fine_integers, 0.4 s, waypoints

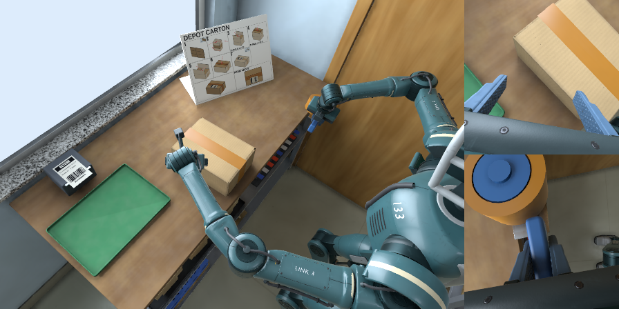R 450 -360 108, 8 -28 -96, -100 -8 -6, 22. L 688 150 157, 31 -42 -85, -78 -62 2, 100. Base. Camera 289 557 1038, 29 -49 -82, -79 -60 9
44988,-35957,10794,21717,-20265,3750,2191,68832,15031,15742,25284,-12097,7001,9959,0,0,0

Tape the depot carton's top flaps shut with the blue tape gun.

44984,-40100,7928,19355,-19089,5237,38,69233,15750,15723,25642,-12049,6857,9959,-18,2,0
